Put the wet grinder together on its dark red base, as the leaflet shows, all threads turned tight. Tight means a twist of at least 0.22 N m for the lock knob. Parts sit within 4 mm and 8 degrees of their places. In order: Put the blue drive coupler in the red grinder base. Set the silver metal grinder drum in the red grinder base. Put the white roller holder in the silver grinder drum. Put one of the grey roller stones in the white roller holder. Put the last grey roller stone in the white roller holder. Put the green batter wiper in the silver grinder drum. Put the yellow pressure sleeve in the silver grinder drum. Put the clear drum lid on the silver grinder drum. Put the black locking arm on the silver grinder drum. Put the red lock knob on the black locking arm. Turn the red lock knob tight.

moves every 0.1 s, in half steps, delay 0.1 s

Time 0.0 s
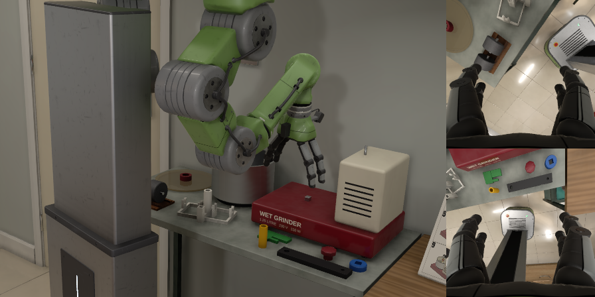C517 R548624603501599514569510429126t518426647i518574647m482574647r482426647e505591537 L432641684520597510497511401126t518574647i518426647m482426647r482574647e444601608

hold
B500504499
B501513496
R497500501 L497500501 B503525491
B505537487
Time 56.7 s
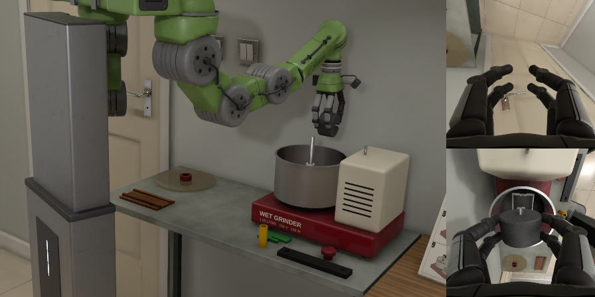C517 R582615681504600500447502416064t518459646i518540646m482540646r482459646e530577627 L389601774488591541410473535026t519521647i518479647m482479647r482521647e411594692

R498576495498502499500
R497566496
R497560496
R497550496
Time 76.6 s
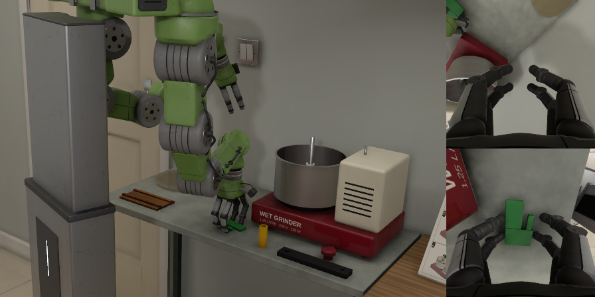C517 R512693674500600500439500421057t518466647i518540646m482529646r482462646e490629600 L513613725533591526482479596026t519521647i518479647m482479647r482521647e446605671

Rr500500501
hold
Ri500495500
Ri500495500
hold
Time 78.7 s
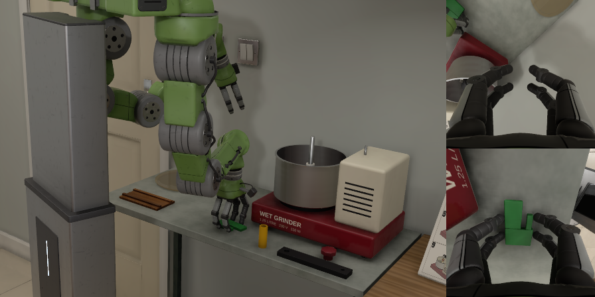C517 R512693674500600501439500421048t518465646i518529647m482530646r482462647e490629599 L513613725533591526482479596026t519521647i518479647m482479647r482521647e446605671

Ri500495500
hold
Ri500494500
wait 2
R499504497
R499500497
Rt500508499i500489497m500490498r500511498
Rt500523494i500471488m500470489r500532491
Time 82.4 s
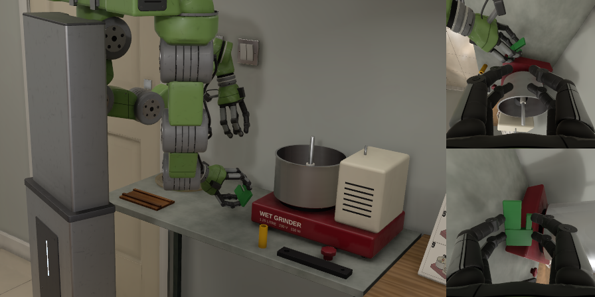C517 R521677699581546536547412504041t518468646i518525646m482527645r482466646e478628602 L516630707525596489541500591026t519521647i518479647m482479647r482521647e446603671

R500476500467452446500
R501474498463452439500
R501472498464454438500
R501474498461456434500
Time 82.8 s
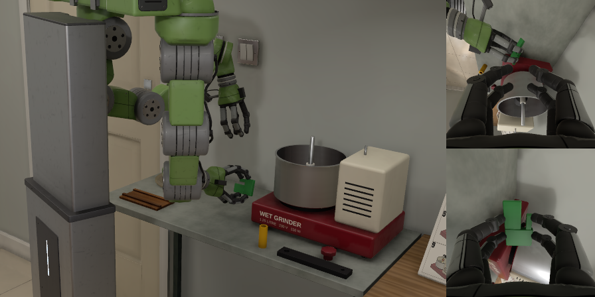C517 R521671700579525555504407537041t518468646i518525646m482527645r482466646e479631593 L516630708525596489541500591026t519521647i518479647m482479647r482521647e446603671

R501472498462458432500
R503472499460460431500
R503472499461464429500
R503470499461466429500
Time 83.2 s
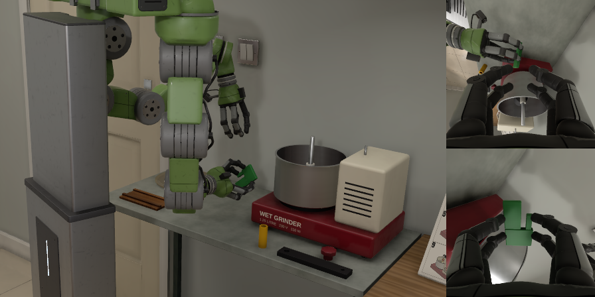C517 R521665701566507575446435554041t518468646i518525646m482527645r482466646e481632582 L516630707525596489541500591026t519521647i518479647m482479647r482521647e446603671

R502468501461468429500
R502464501461472429500
R501460503466476434500
R500460504477484451500
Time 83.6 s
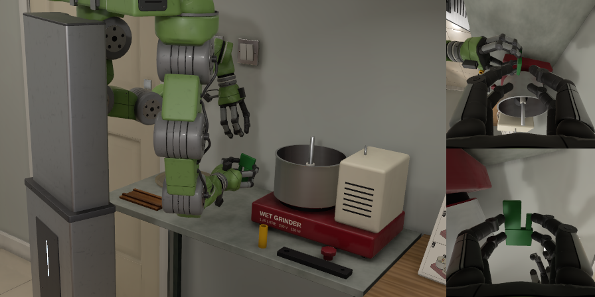C517 R521658702548501588413492548041t518468646i518525646m482527645r482466646e482631575 L516630707525596489541500591026t519521647i518479647m482479647r482521647e446603671

R499464502488492470500
R499474502495496487500
hold
R498496499500500500500
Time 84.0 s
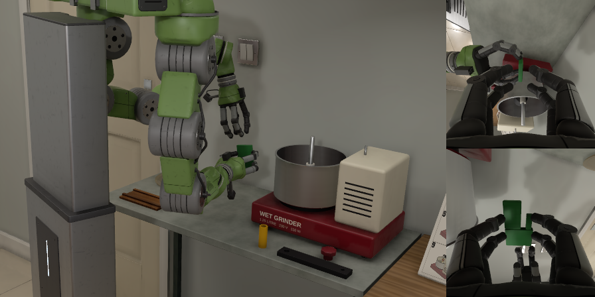C517 R521651703541500591410520540041t518468646i518525646m482527645r482466646e481630573 L516630707525596489541500591026t519521647i518479647m482479647r482521647e446603671

hold
hold
R499500497
L501502498t500497500i500503500m500503500r500497500
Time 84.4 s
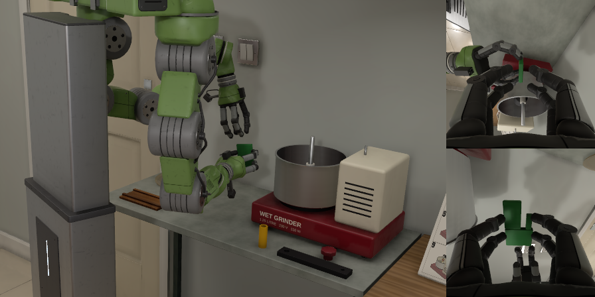C517 R521650703540500591410521540041t518468646i518525646m482527645r482466646e481629573 L516630707525596489541500591026t519521647i518479647m482479647r482521647e446603671

L512516495502500505500t500495500i500506500m500505500r500495500
L520530492504500509500t500495500m500505500r500495500
L519536494504500506500t500495500i500506500m500505500r500495500
L512536495t500495500i500506500m500505500r500495500
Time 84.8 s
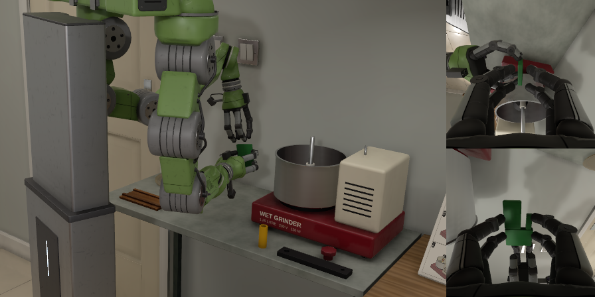C517 R521650703541500591410520540041t518468646i518525646m482527645r482466646e481630573 L519635707521597490541500591016t519516647i518484647m482483647r482516647e448604671

L505528494t500495500i500506500m500505500r500495500
L502518496t500495500i500501500m500506500r500495500
L501508498t500495500m500506500r500495500
Lt500500499m500501499r500495500
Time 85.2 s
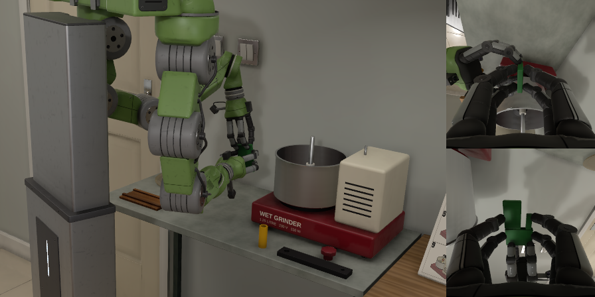C517 R521651703541500591410520540041t518468646i518525646m482527645r482466646e481629573 L521640706521597491541500591008t519511647i518487647m482487648r482511647e449608671

Lt500493496i500514494m500513494r500490495
Lt500480489i500533482m500532481r500472483
Lt500469481i500545467m500545467r500459468
Lt500467478i500547463m500547463r500456464
Rt500528490i500461481m500462483r500539486 Li500546464
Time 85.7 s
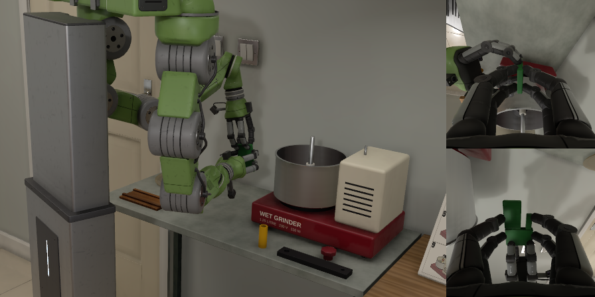C517 R522650703541500591410520540041t518468646i518525646m482527645r482466646e482629573 L521641706521597491541500591003t519508646i518489646m482489646r482509646e449608671

Rt500510498i500485496m500486497r500514498 Lm500546464
R499496497t500499500i500500501m500500501r500500501
Rt500499500i500501500m500501500r500499500
Rt500499500i500501500m500501500r500499500
Rt500499500i500501499m500501499r500499499
R496498496t500496500i500506500m500506500r500496500
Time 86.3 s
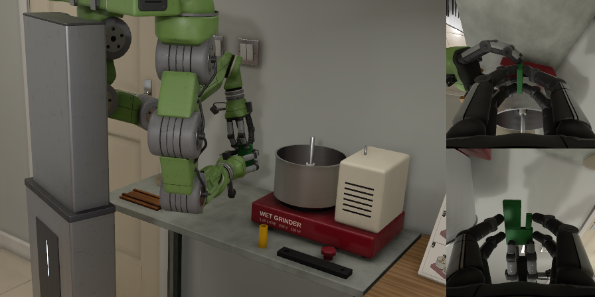C517 R521650703540500591410520539047t518465646i518527647m482530646r482463647e481629572 L521641706521597491541500591003t519508645i518489646m482490646r482509646e449608671

R489500477t500494500i500512499m500509500r500496500e496492480
R480502454t500497500i500510500r500497500e494488459 Le500500500
R471500437503500508500t500500501m500504500r500501500
R468498429507502521500i500502500r500502500
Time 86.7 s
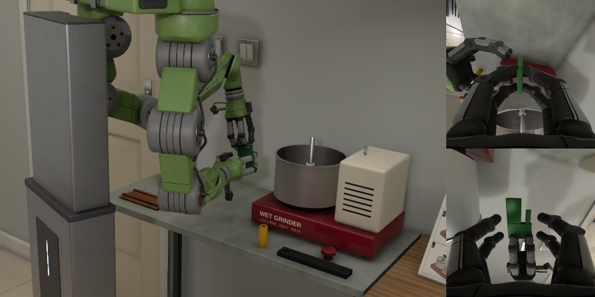C517 R519650696541501591410520540061t518460646i518537646m482538646r482460647e481628568 L521641706521597491541500591003t519508645i518489646m482490646r482509646e449608671

R476498432518512545500
R485498441526522569500
R491498451528530579500
R497498461528536579500 L498500499
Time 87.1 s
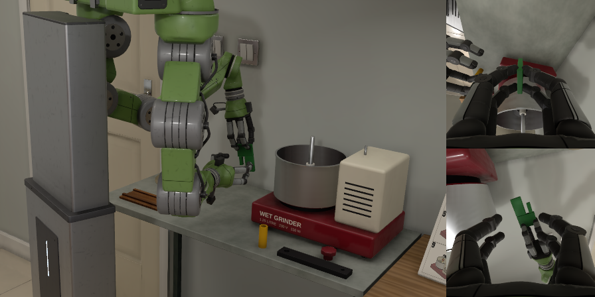C517 R515650682550506587416477550061t518462647i518538646m482538646r482461647e481623555 L521641706521597491541500591003t519508645i518489646m482490646r482509646e449608671

R502498465526540578500
R504498464522542578500 L500494500502502501500
R507498463517544578500e505492503 L509476500503504499500
R512496463515546577500 L521454502504512496500
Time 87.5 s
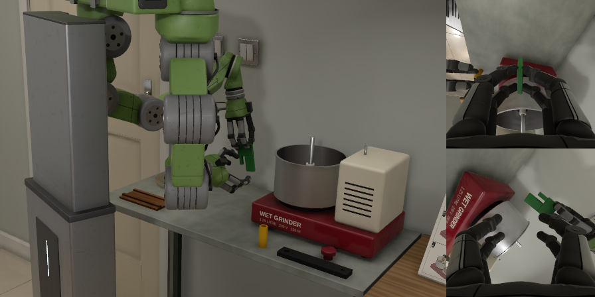C517 R516651673564527572463429560061t518462647i518538646m482538646r482461647e484619553 L521640706520597491542500591003t519508645i518489646m482490646r482509646e449608671

R518496464512550575500 L535430502511536492500
R523496467508554573500 L545410504517560488500
R526496466506556570500 L547406505522576491500
R529496465505562567500 L546410503526582493500
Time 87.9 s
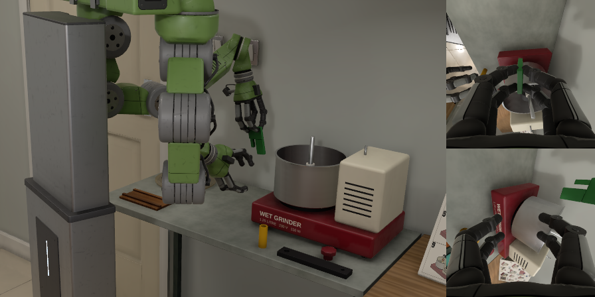C517 R520652665563559550530422555061t518462647i518538646m482538646r482462647e483617556 L530624707524597493569488572003t519508645i518489646m482490646r482509646e455599674

R529496463500568563500 L548424488526578497500
R532494462499572555500 L553440470524574501500
R535492461501576547500 L562464442521576506500
R536490460502582541500 L573488411518580513500
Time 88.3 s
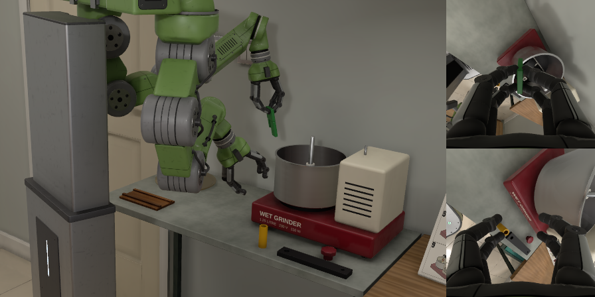C517 R526652656548585522582448523061t518462647i518538646m482538646r482462647e480615567 L541609704521598497596480518003t519508645i518489646m482490646r482509646e465583675

R534486459502586532500 L574510396511580519500
R534482459506588523500 L570526394505576522500
R531480460513590515500 L561542403499564520500e580480470
R528476461515590510500e511484514 L548552421496550516500e571506475
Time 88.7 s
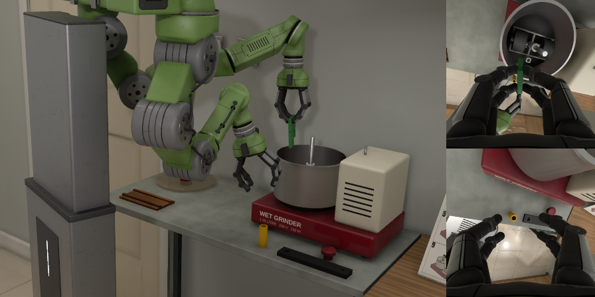C517 R533649647533594500588469463061t518462647i518538646m482538646r482462647e483611578 L557613682503600496591496459003t519508645i518489646m482490646r482509646e481571668

R527474460521588506500e504486500 L528562453496530509500e543522486
R526470457528584503500e502492496 L509566482496510503500e515536496
R527470451532578498500 L496572496
R530466448534570495500 L495566502
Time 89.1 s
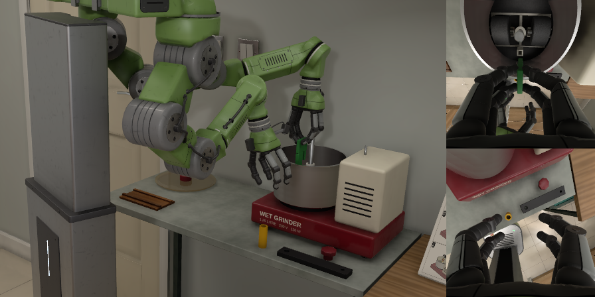C517 R540643638527596499546486412061t518462647i518538646m482538646r482462647e484609578 L563627673494600494582501443003t519508645i518489646m482490646r482509646e491574664

R528472453524548492500 L495556502
R521478466513524491500 L497544501
R512488481504508493500 L497526501
R504494493500502496500 L497510501
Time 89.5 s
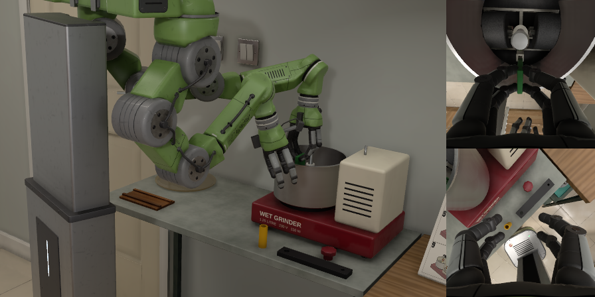C517 R546638629533594506517501401061t518462647i518538646m482538646r482462647e481612572 L563638673495600494582501443003t519508645i518489646m482490646r482509646e490583664

L497502501
hold
hold
hold
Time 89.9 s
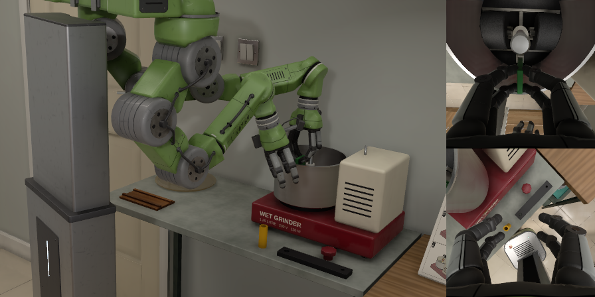C517 R546637629534594506516500401061t518462647i518538646m482538646r482462647e480613572 L563639673495600494582500443003t519508645i518489646m482490646r482509646e490584664

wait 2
R497500501
L495498502
hold
R496498500
hold
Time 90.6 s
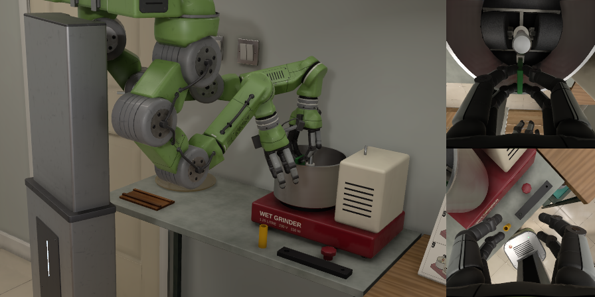C517 R546638629534594506516500401061t518462647i518538646m482538646r482462647e480613572 L563639673495600494582500443003t519508645i518489646m482490646r482509646e489584664

hold
L497500501497502501500
L499502502494504504500
L499506502
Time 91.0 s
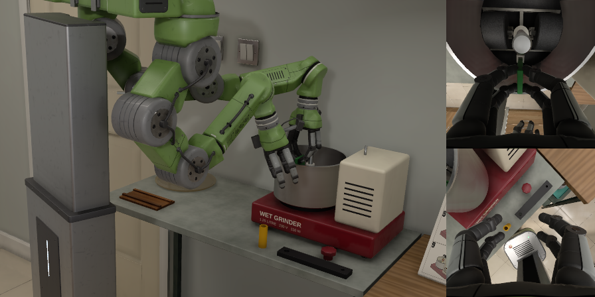C517 R546638629534594506516500401061t518462647i518538646m482538646r482462647e480613572 L563639673495600493582500443003t519508645i518489646m482490646r482509646e490584664

L497512501
L496524500
L496530498
L496528500
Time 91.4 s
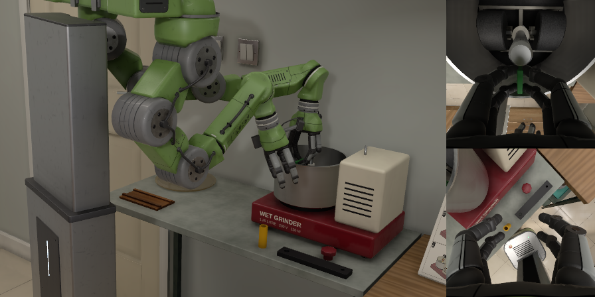C517 R546638629534594506516500401061t518462647i518538646m482538646r482462647e480613572 L563642673493599491581500442003t519508645i518489646m482490646r482509646e491585665

L497518501501502498500
L497508501
L497500501500502500500
hold
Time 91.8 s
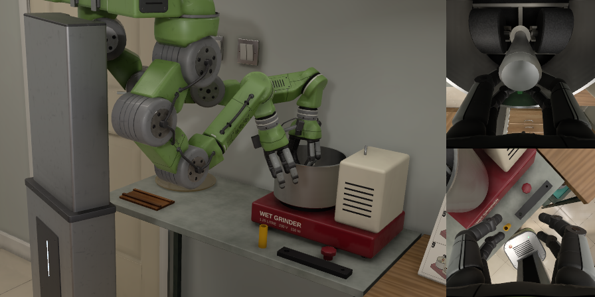C517 R546638629534594506516500401061t518462647i518538646m482538646r482462647e480613572 L563647673494599491581500441003t519508645i518489646m482490646r482509646e490587665

hold
L497482501
L498466499
L498462499
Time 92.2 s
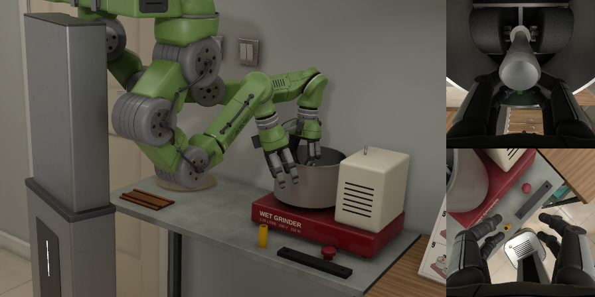C517 R546638629534594506516500401061t518462647i518538646m482538646r482462647e480613572 L563646674493599491581500441003t519508645i518489646m482490646r482509646e491586665

L496468500
L496480500
L497490501
hold
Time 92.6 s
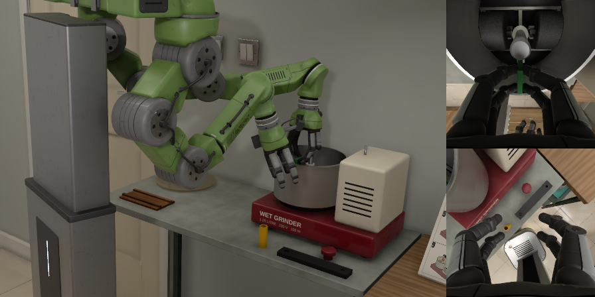C517 R546638629534594506516500401061t518462647i518538646m482538646r482462647e480613572 L563639673494599491580500441003t519508645i518489646m482490646r482509646e491583665

hold
hold
hold
L499498502493498505500
L503498504487496509500
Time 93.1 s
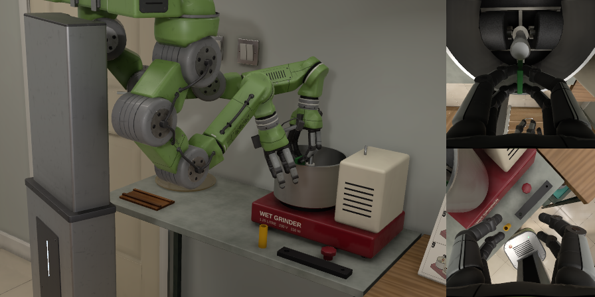C517 R546638629534594506516500401061t518462647i518538646m482538646r482462647e480613572 L563639674493599491580500441003t519508645i518489646m482490646r482509646e491583665

L502498505484496510500
L500498504487498509500
L499496502490498506500
hold
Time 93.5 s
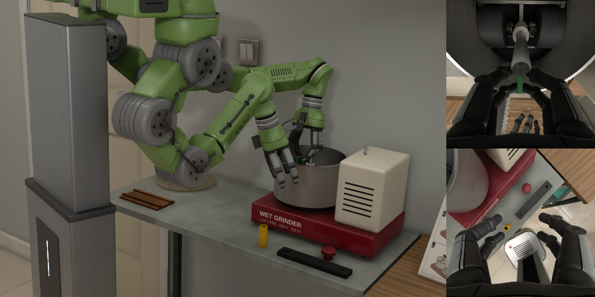C517 R546638629534594506516500401061t518462647i518538646m482538646r482462647e480613572 L564639674486597481582500442003t519508645i518489646m482490646r482509646e496577669

hold
L495498497
hold
Lt500469479i500546465r500456464
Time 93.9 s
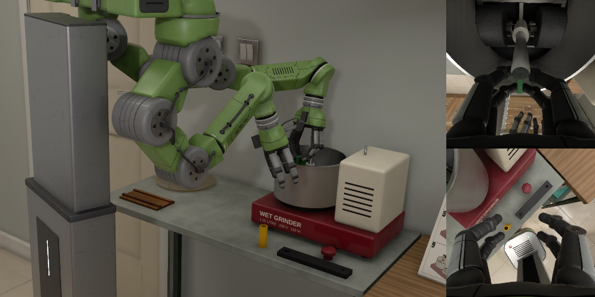C517 R546638629534594506516500401061t518462647i518538646m482538646r482462647e480613571 L564639674486597479582500443003t519508645i518489646m482490646r482509646e497576670

hold
Re501498503 L495498497501500498500e498512499
Re502496501 L495498497504502497500e497516496
L495498497505502498500
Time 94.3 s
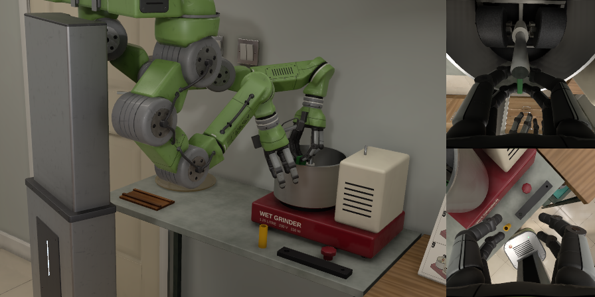C517 R546638629534594506516500401061t518462647i518538646m482538646r482462647e480612571 L564639674487597481582500443003t519508645i518489646m482490646r482509646e497577670

L495500497504502497500
L494506499
L497510501500500500500
L497516501
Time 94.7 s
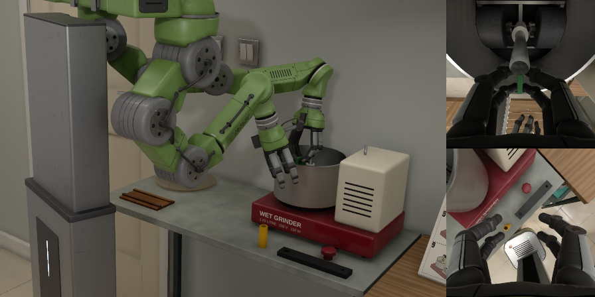C517 R546638628534594506516500401061t518462647i518538646m482538646r482462647e480612571 L563640674488598483581500442003t519508645i518489646m482490646r482509646e495579668

L496518498
L496522498
L496524498500502500500
L496520500
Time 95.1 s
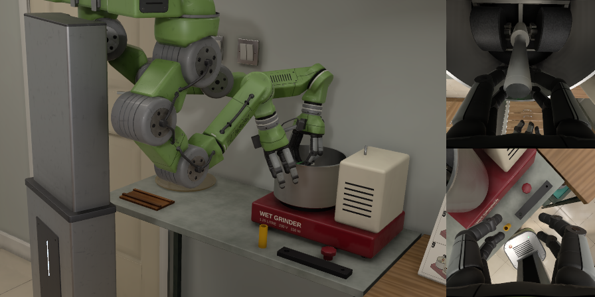C517 R546638629534594506516500401061t518462647i518538646m482538646r482462647e480612571 L564644674488598483581500442003t519508645i518489646m482490646r482509646e496581668

R499500502 L494524504500504500500
hold
L496522504
hold
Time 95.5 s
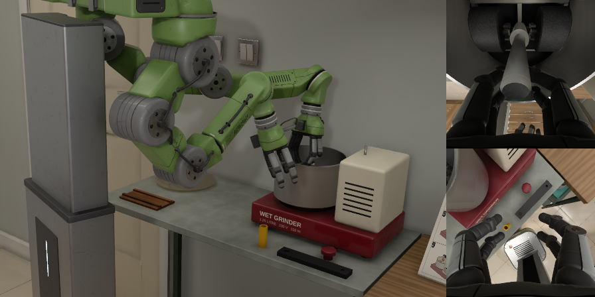C517 R545637628534594506516500401061t518462647i518538646m482538646r482462647e480612572 L563645674488598484580500441003t519508645i518489646m482490646r482509646e496582668

hold
L496508503
Re503508504 L496500500500500500500e499498502
L496498498504500497500
L493498496507500495500
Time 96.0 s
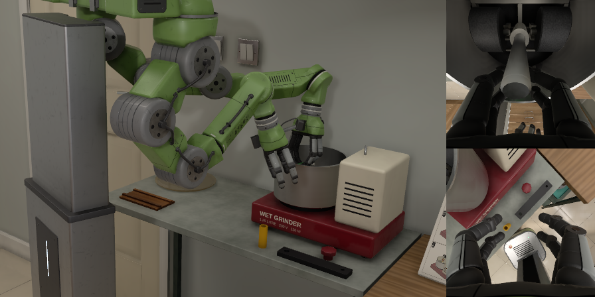C517 R546638629534594506516500401061t518462647i518538646m482538646r482462647e480613572 L564644674488598484581500441003t519508645i518489646m482490646r482509646e495582668

L489498495508500493500
L489498495508500493500
L492500498506500496500
L496506500503500499500
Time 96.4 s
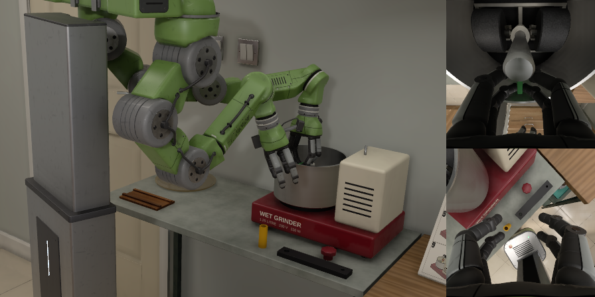C517 R546638629534594506516500401061t518462647i518538646m482538646r482462647e480613572 L563644673493599490581500441003t519508645i518489646m482490646r482509646e491586665

L497510501
L497510501
L497510501
L496508498
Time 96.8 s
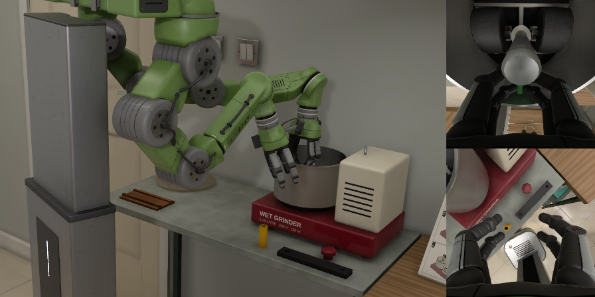C517 R546638629534594506516500401061t518462647i518538646m482538646r482462647e480613572 L562647673493599491581500441003t519508645i518489646m482490646r482509646e490588665

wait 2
L497500501
hold
Rt501503499i500497500m500497500r500503500 Lt500475485i500538475m500537475r500465476
Rt501509499i500492500m500492500r500508500 Lt500491496i500515494m500514494r500486494
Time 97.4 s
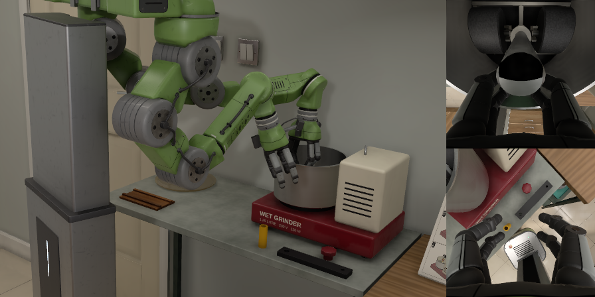C517 R546638629534594506516500401061t518462647i518538646m482538646r482462647e480613572 L562648673494599491581500441003t519508645i518489646m482490646r482509646e490588665

Rt500505500i500496500m500496500r500504500 L497498501t500501500i500500501m500500501r500500501
Rt500510498i500485497m500486497r500515497 Lt500501500i500499500m500499500r500501500
Rt500501500i500498500m500499500r500502500 Lt500501499i500499499m500499499r500501499
Rt500504501i500496501m500496501r500504501 Lt500501499i500498499m500499499r500501499
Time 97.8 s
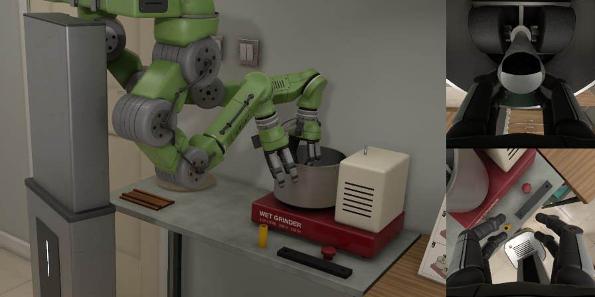C517 R546638629534594506516500401046t518469646i518531646m482531646r482469646e480613572 L562647673493599491581500441007t519510646i518487647m482488647r482511647e490588665

Rt500507499i500491498m500491499r500510498 Lt500504500i500496500m500496500r500505500
Rt500522493i500469488m500469489r500531488 Lt500507501i500495500m500495500r500506500
R496502500t500503500i500497500m500497500r500504500 L496494498t500505501i500497500m500496500
R487520509504500500500t500494502i500509503m500509503r500491503 L496476498r500503500
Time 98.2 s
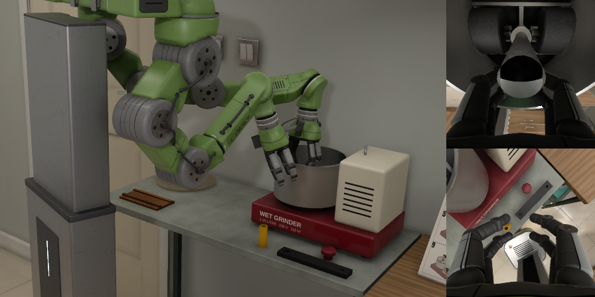C517 R546638629534594506516500401021t519480644i518517643m482518644r482483643e480613572 L562648673493599491581500441015t519514645i518484647m482484647r482515646e490588665

R474544521508502502500t500488504i500517506 L496454500
R460568536510502503500e496516494 L494440504501500498500e501480503
R449586548511500501500r500496501 L490438511501498498500
R451596549501498498500 L470452534503496495500
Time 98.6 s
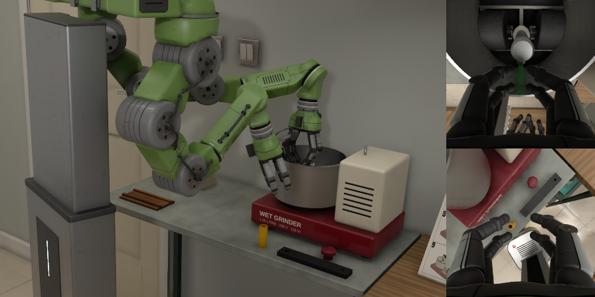C517 R541647633533594509515505401035t519474646i518525646m482525646r482475646e479617569 L562639674494599492581500441018t519517646i518482646m482482647r482517646e490585665

R465592543490498497500 L447468561504492491500
R486574529490500497500 L429486585508482484500
R502552514496500500500 L418500598513474478500
R504528504 L413510600519468476500
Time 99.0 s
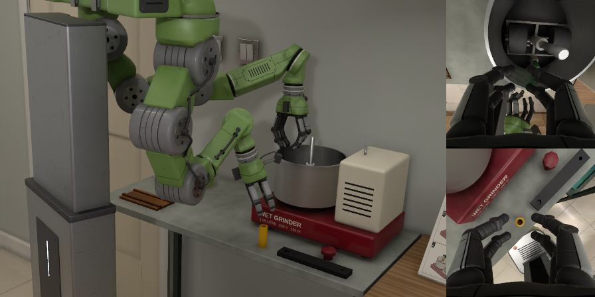C517 R534666642534594506516501401037t519474647i518526646m482526647r482474647e480623570 L553632686503600496585495447018t519517646i518482646m482482647r482517646e479589668

Re500512500 L413514600521466475500
L413520595520468478500
R499498497 L411528594519468480500
L412534592519468485500
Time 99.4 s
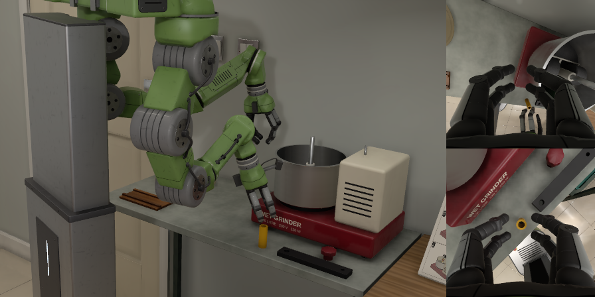C517 R535670643533594506516500401037t519474647i518526646m482526647r482474647e480624571 L534634708521597512593484467018t519517646i518482646m482482647r482517646e457604669

L411538590519472489500
L411542585518476495500
L409548580518478500500
L411552576516480504500
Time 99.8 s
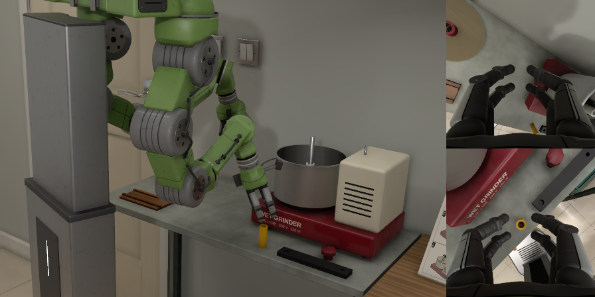C517 R535670643533594506516500401037t519474647i518526646m482526647r482474647e480624571 L515642728526592529596478485018t519517646i518482646m482482647r482517646e442615667

L410554574516484508500
L408558573516488512500
L409562571515490514500
L412564570512498517500
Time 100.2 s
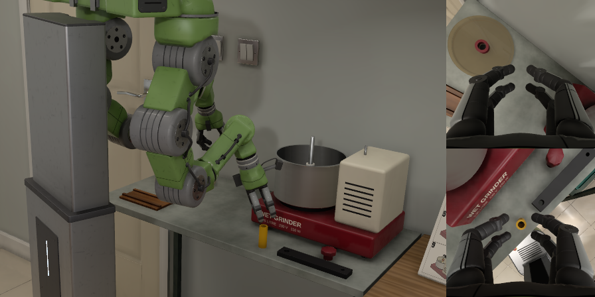C517 R535670643533594506516500401037t519474647i518526646m482526647r482474647e480624571 L495654745517589542599484494018t519517646i518482646m482482647r482517646e434620665

L415566572506504519500
L426570568501506516500
L440568562498508513500
L464556545
